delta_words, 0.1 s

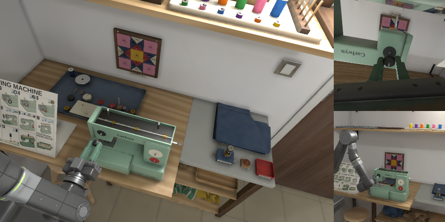R -181 688 381, 23 0 97, -94 25 23, 24. Base. Camera 892, 9 77 63, 99 -12 0

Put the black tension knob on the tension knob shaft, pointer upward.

R left 1 away 1 tipaway 0 close 24 B500500500
